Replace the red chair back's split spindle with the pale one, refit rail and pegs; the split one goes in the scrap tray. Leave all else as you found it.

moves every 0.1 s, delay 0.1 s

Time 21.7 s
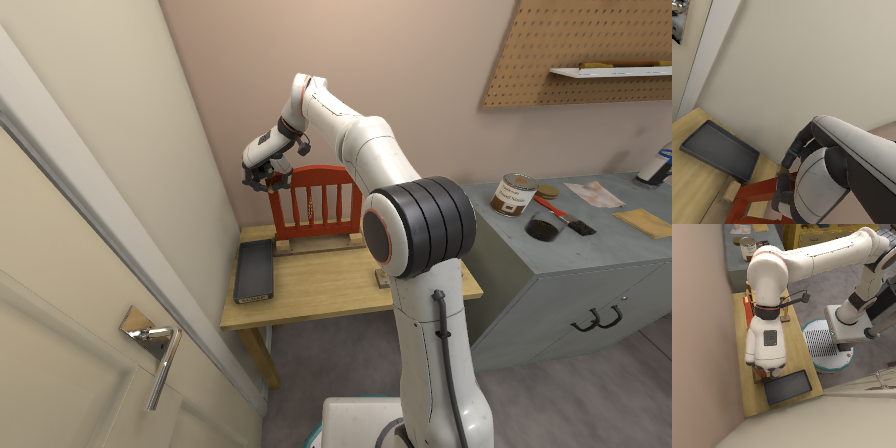C542 R452601403500598519400501494001t523551654i526582657m509564589r486561580l469559572e522547301 E500541

R501499492
hold
R500498497
R500498498
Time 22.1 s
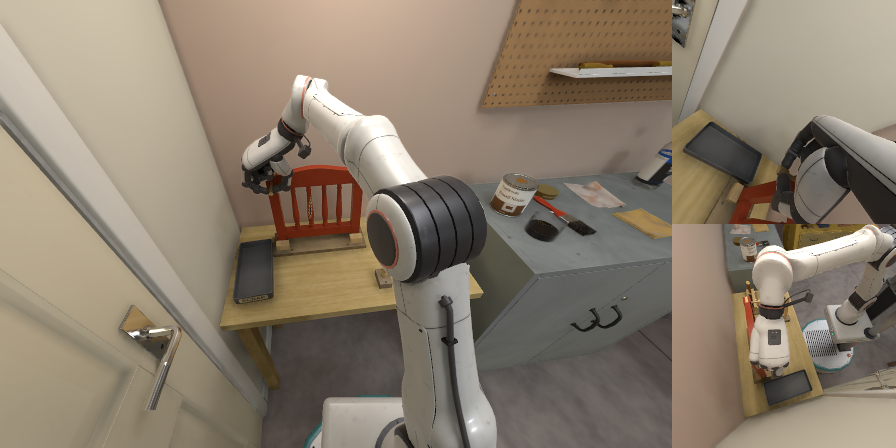C541 R452602401500598519400501494001t523551654i526582657m509564589r486561580l469559572e523546299 E500541

R500498499
hold
Rt503511495i503486492
Rt502506497i502490494m500500499r499501499l500500499
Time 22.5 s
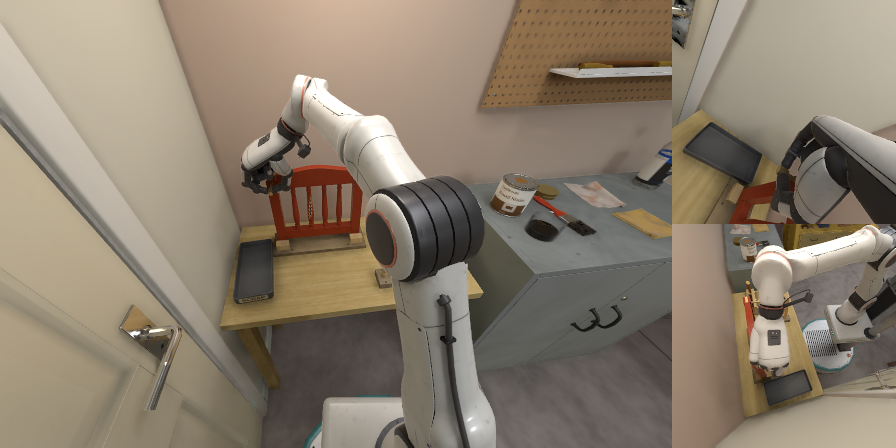C541 R452602401500598519400501494001t524551654i526582657m509564589r486561580l469559572e523546300 E500541

Rt502504499i501493496
hold
Rt501503499i501495497
R501498498t500501499i500498499
R501496498t500499500i500501500
R501489498t500499500
R501481499t500498500i500502500
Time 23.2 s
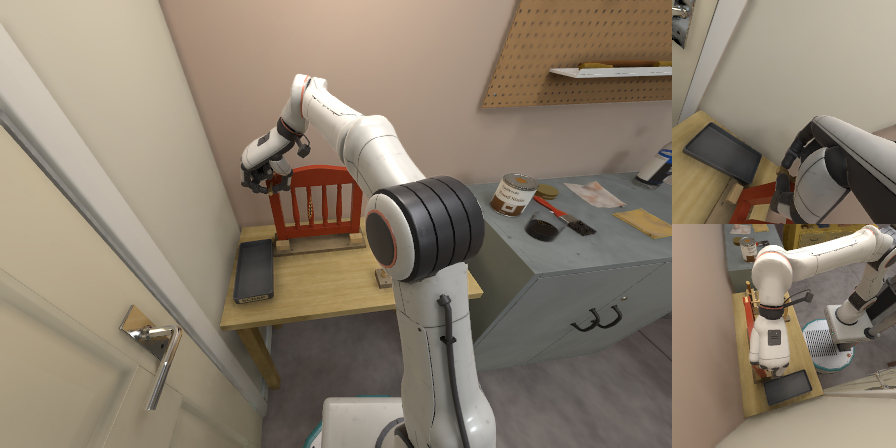C541 R452601401500598519400501494002t524549654i526582657m509564588r485562579l468559571e523546300 E500541

R501473499t500496500i499505500m500499504r500499502l500499502
R501470499t500490501i499510500m500499508r501497508l502496504
R501475499t499486502i498514500m500499508r500498505l501499506
R501483499t499488502i498512500m500500509r500498509l502497506
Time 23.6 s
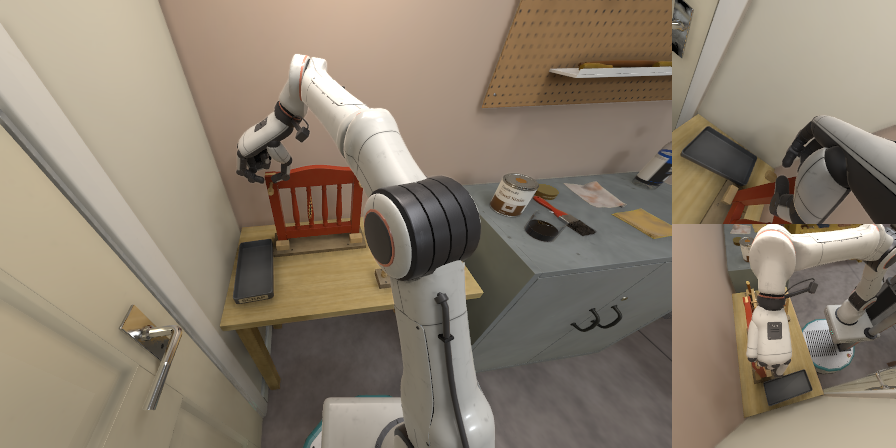C541 R451591401500598519400501494009t524544654i525588656m509563593r486560582l469557574e522547301 E500541

R501491499i499507500m500500508r500498507l501499508
Rt500498499m500499507r500499506
Rr500500503
Rr500500502l500500502
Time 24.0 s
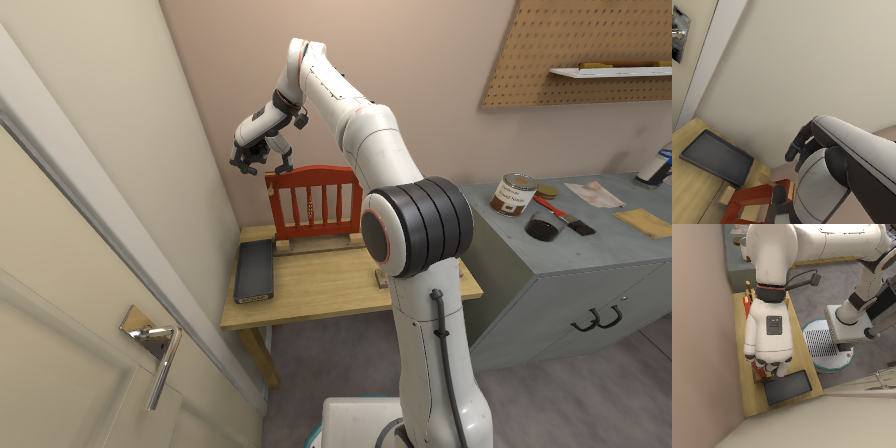C541 R451586401500598519400501494027t523533656i523600657m509562604r486557592l470555583e521548302 E500541

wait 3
R502499499
hold
hold
R502498498
hold
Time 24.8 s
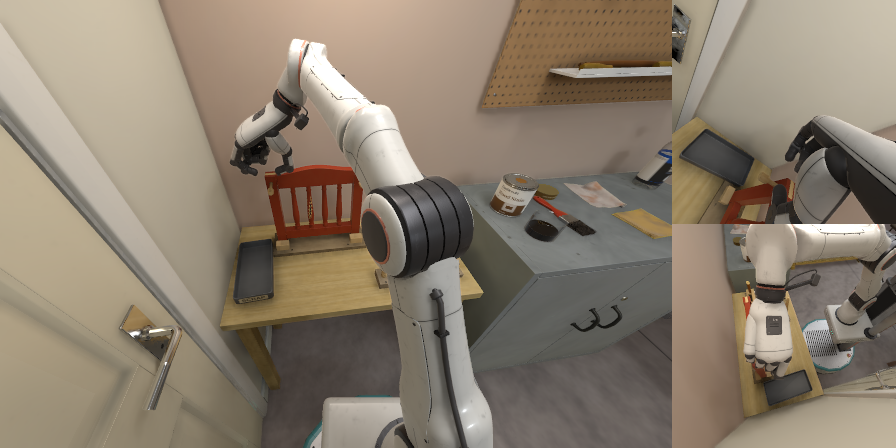C541 R452587401500598519400501494027t523533655i523600657m509562605r486557594l469555585e522548302 E500541

Rt500499501i500502502m499500501
Rt500492510i500512513m499501516
Rt501477520i503529521m498516546
Rt502461518i504539515m499558565
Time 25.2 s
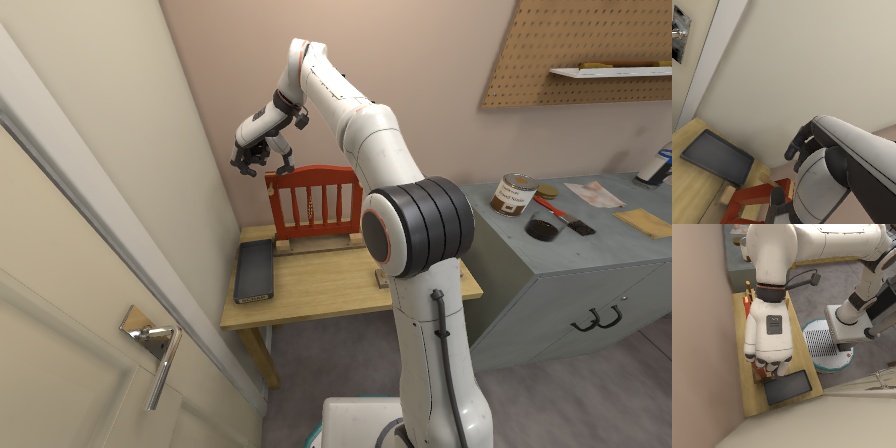C541 R452586401500598519400501494037t524527662i523610667m508561617r486557594l469555585e522547302 E500541

Rt501464509i507531505m501575551
Rt497479500i506512500m502557520
Ri506504500m501530502
Rt497497499i503502500m501515499
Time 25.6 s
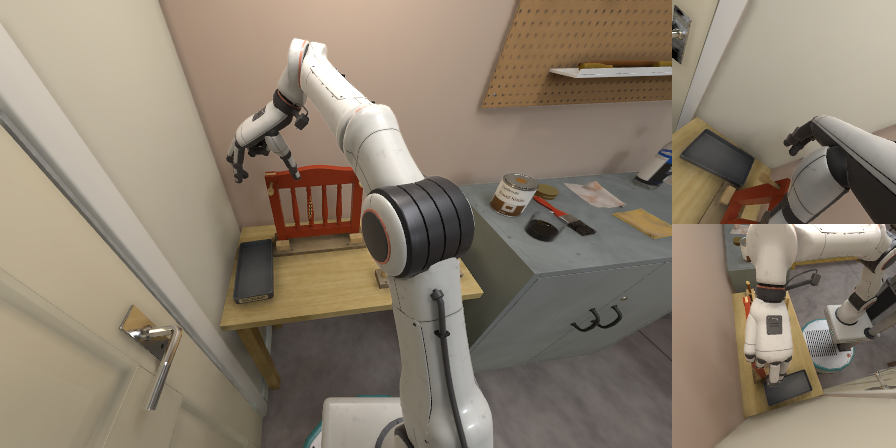C541 R452586401500598519400501494133t523487676i531646678m509637678r486557594l469555585e522547302 E500541

hold
R503498500499502501500t500510501i500491501m500490500
R506497502498506501500t500517502i501488501m500488500
R509496504498510501500t500515501i501489500m500489500
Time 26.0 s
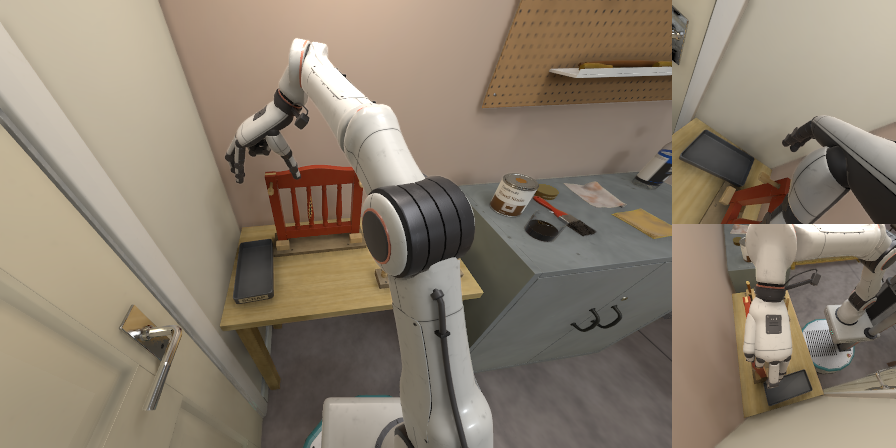C541 R452586401499598518400500496127t522492676i533641679m509641678r486557594l469555585e522547302 E500541

R512495506497514501500t500511500i500491499m500490500
R515495507496516501500t500510500i500490500m500488500
R516495508496517502500t500511500i500489500m500488500
R516495508496518502500t500511500i500488500m500488500
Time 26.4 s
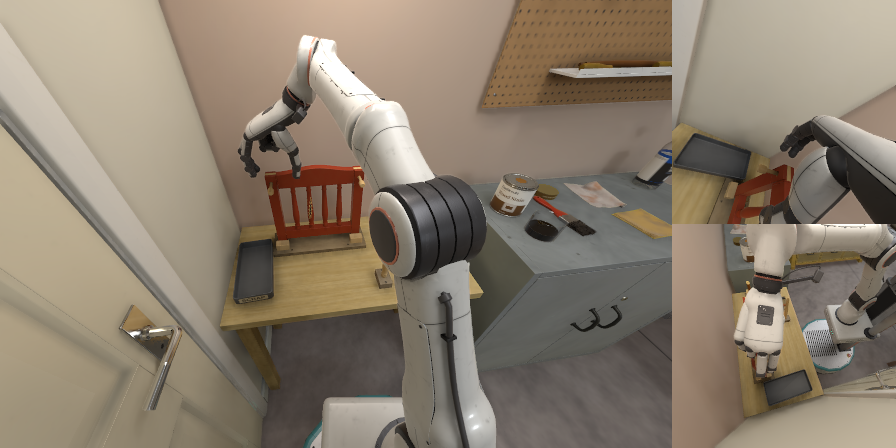C541 R458585404501599512402499518096t522508677i534627678m509626678r486557594l469555585e524546301 E500541

R516495508496518501500t500509500i500489500m500488500
R516496508496517501500t500509500i500489500m500488500
R516497508496517501500t500509500i500488500m500488500
R516497507496517501500t500509500i500488500m500495500
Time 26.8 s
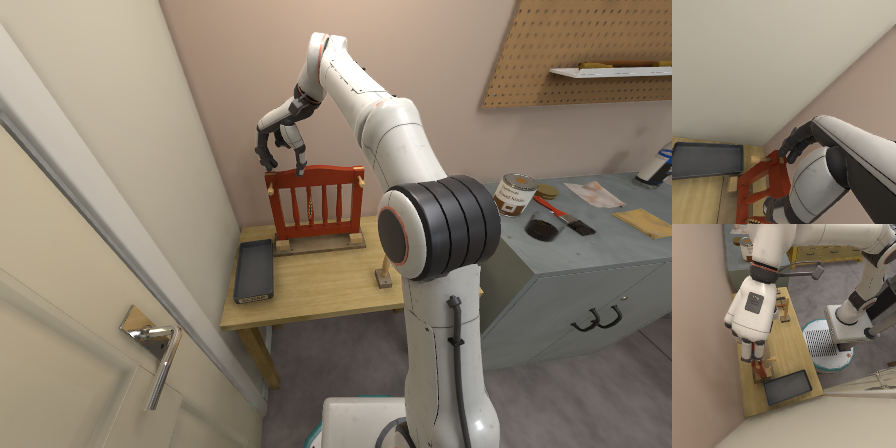C541 R464584408501600505410499544068t522521677i534612678m509610678r486557594l469555585e526545299 E500541

R515497507497518501500t500508500i500494500m500495500
R515497507499518501500t500503500i500497500m500496500
R514498506500518500500t500499500m500499500
R514499505501518500500t500504499i500497499m500498499r500500499l501500499
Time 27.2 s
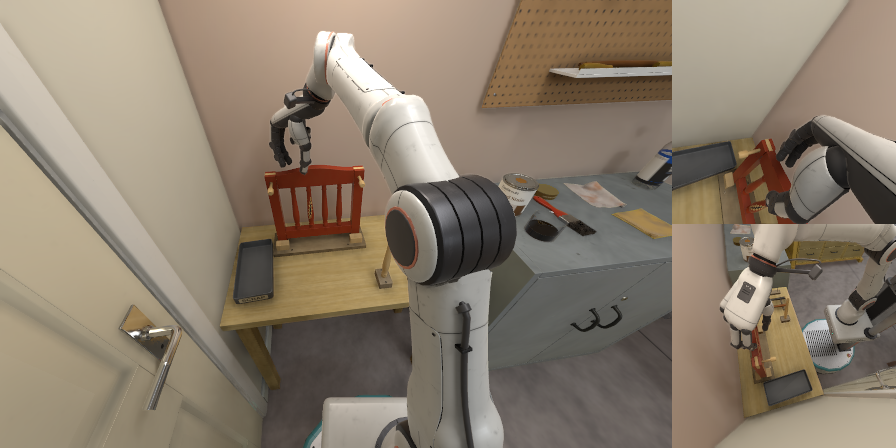C541 R470583411500600500426500567052t522529677i534603678m509603678r486557594l469555585e527544297 E500541

R513499505501517500500t500502500i500499500m500499500r500499500l501500500
R514499505501518499500t500503500i500499500m500498500l501500500
R514499506501518499500t499500500i500501500m500500501
R513499506501518499500
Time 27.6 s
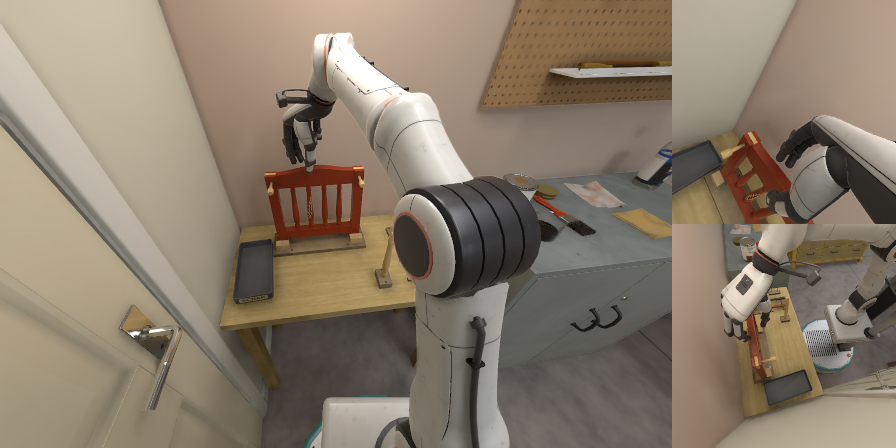C541 R476583414500600500447500585048t522531677i534601678m509602678r486557594l470555585e528541292 E500541

R513500505500518499500t500499500
R512500505500517499500
R512501505501516499500
R511501504501514499500m500500499
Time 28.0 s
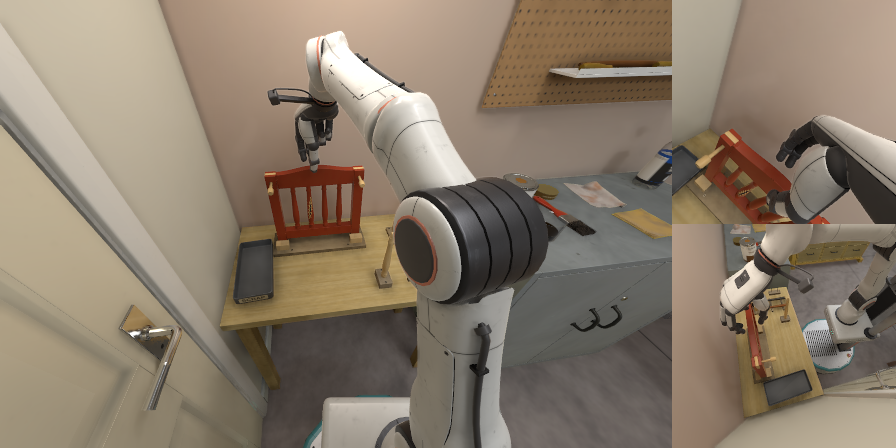C541 R481583417500600500471500596050t521531677i534602678m509602678r486557594l470555585e528541290 E500541

R508500502500510499500
R505500501500506500500
hold
hold
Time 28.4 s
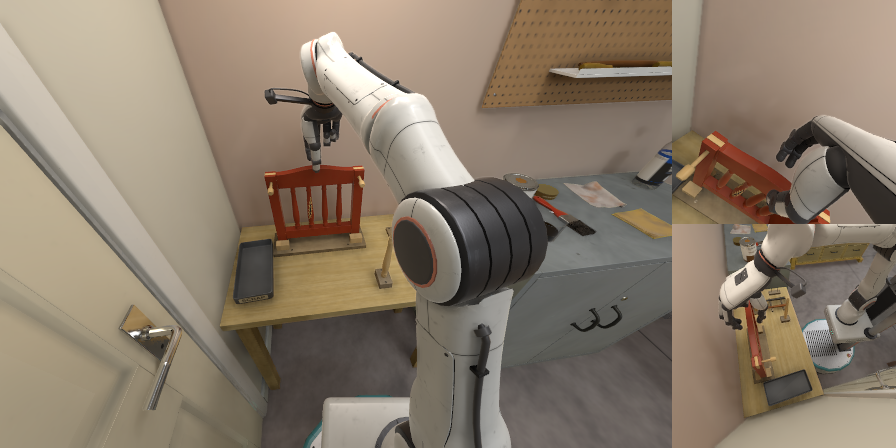C541 R484584418500600501485499599050t521531677i534602678m509602677r486557594l470555585e528541290 E500541

hold
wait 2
R501506499500500499500t500505500i500496500m500496500
R501513498
R500518498t500505500i500496500m500496500
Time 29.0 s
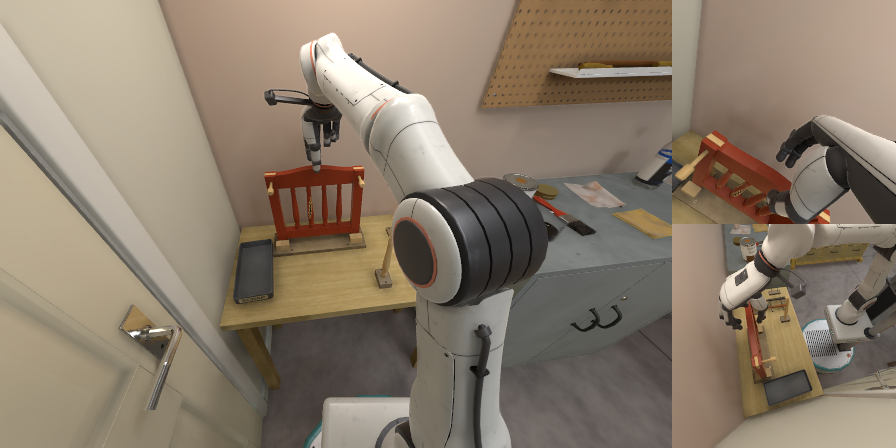C541 R484585419501600501485499599048t521532677i534601678m509601677r486557594l470555585e528541290 E500541

R501517498t500504500i500496500m500496500
R501515498t500504500i500496500m500496500
R501511498t500504500i500496500m500496500
R500506498t500504500i500496500m500496500
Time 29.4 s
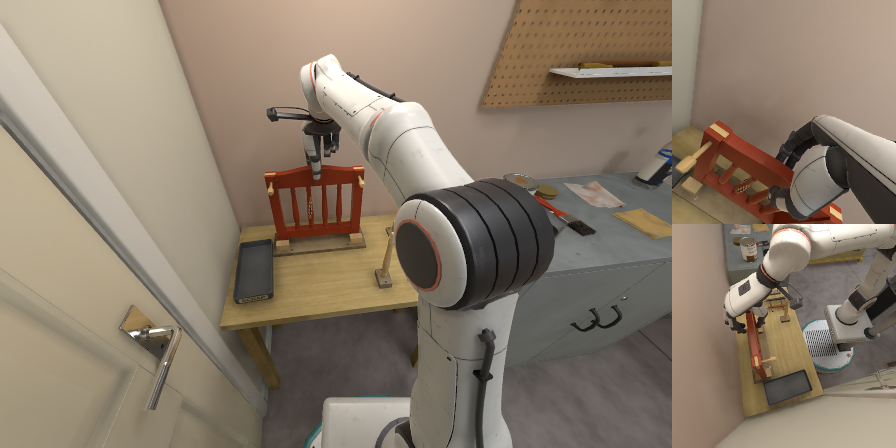C541 R484593418501600501484500599036t522538677i534595678m509595677r486557594l470555585e528540288 E500541

Rt500505500i500496500m500496500
Rt500504500i500496500m500496500
Rt500504500i500496500m500496500
Rt499504500i500496500m500496500
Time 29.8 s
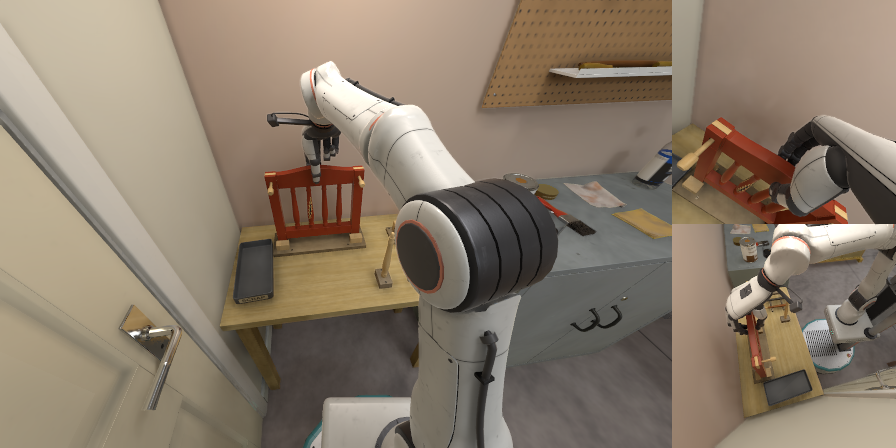C541 R484595418501600501484499599025t522544677i534590678m509590678r486557594l470555585e528540288 E500541

Rt499505500i500501500m500499500
Rt500505500i500501500m500501500
Rt501510497i499493498m500495498r500501498l500501499
Rt502521492i498487496m499488495r500500496l500500497
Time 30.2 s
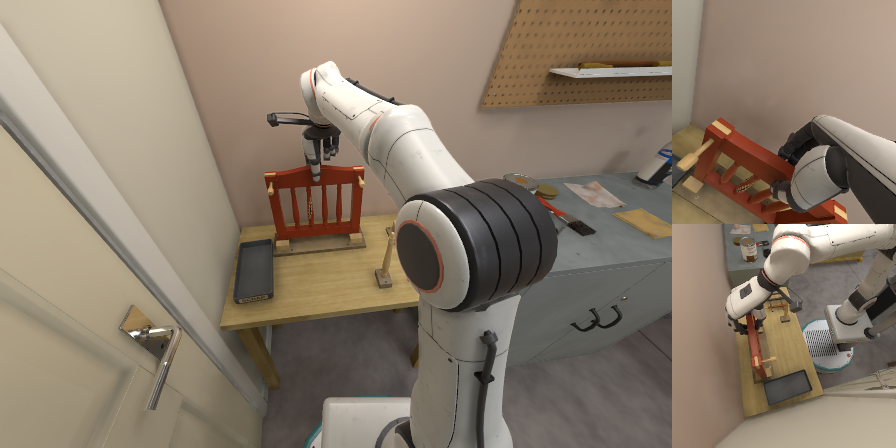C541 R484595418501600501484499599020t521548677i534590678m509589678r486557594l470555584e528540288 E500541

Rt503530488i497483495m499483493r500500496l501500496
Rm499485494r500500496l501501496
Rr500500496l501501496
R502498499r500501496l501501497
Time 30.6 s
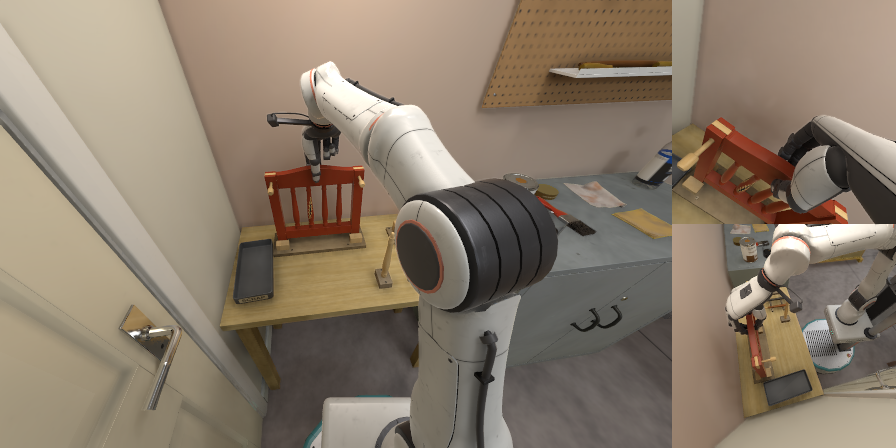C541 R484595418501600501484499599017t521549676i533587678m508587677r486557589l470556580e528540288 E500541

Rr500501496l500501497
R502497499r500501496l500501497
R501494499
R501489499r499501497l500501497
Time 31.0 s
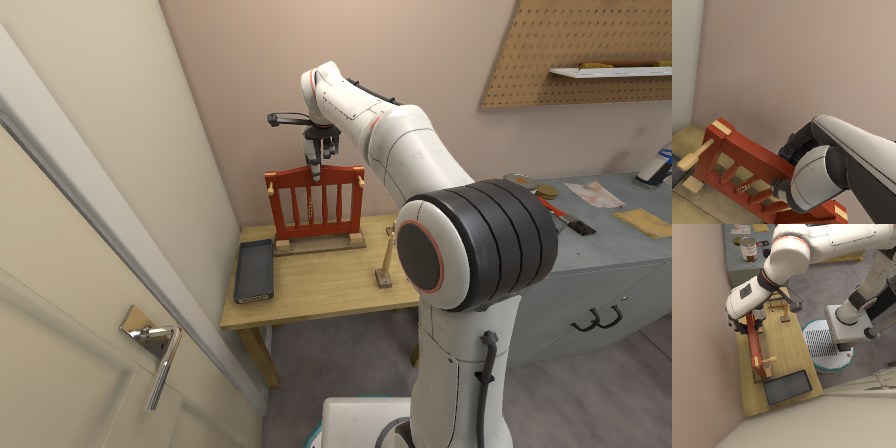C541 R484595418501600501484499599017t521549676i533587678m508587677r486558583l470558575e528540288 E500541

R501482499
R501477499501500499500r499502498l500501498
R499478499501500496500
R498479498501500492500
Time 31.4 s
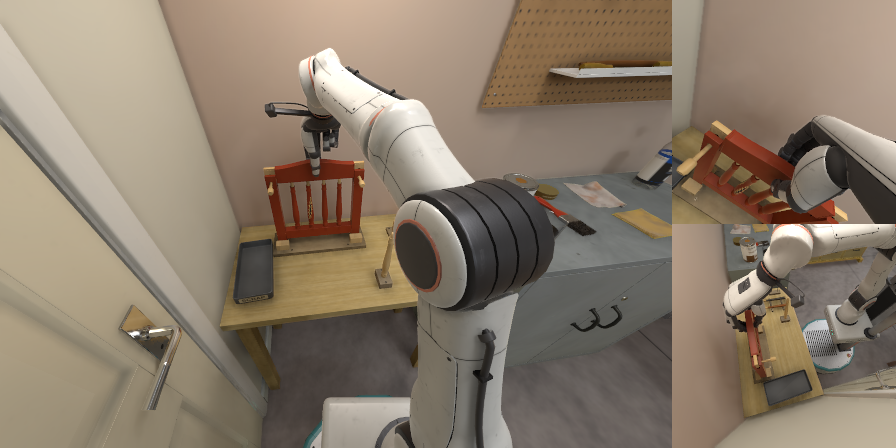C541 R484589418502600501484499599017t521549676i533587678m508587678r486559581l469559573e528540288 E500541

R497481498501500491500t503530488r500502498
R497487498501500492500
hold
R501498499
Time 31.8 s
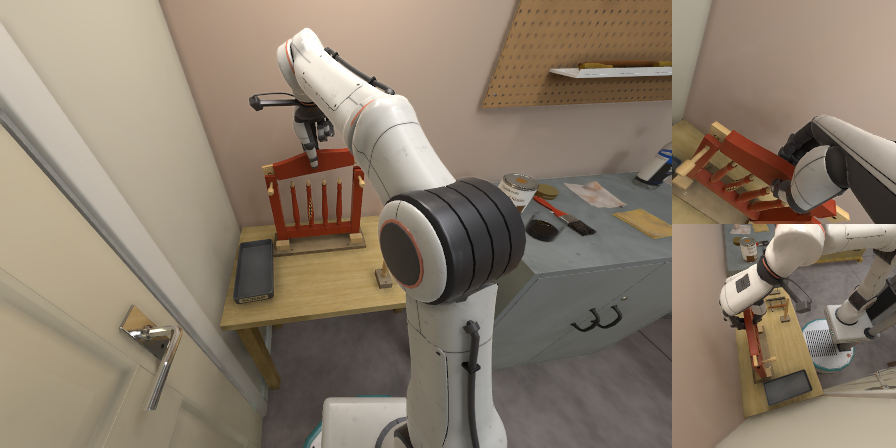C541 R483583418514599503484499599017t521549676i533587678m508587678r486561579l469559572e525541291 E500541

hold
hold
R511494500
R521490502
R528487503
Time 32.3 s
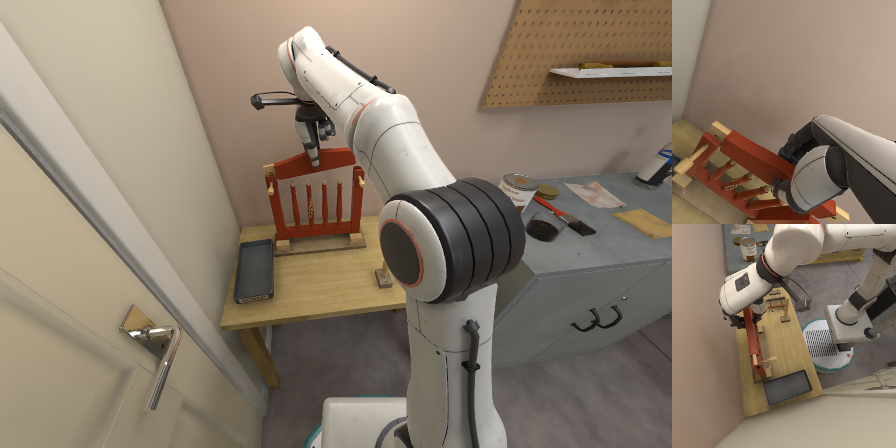C541 R485582418514599502484500599017t522549676i533587678m508587678r486561579l469559572e525541291 E500541

R529485502
R524476496500500501500
R518470488500500502500
R507480469500500502500
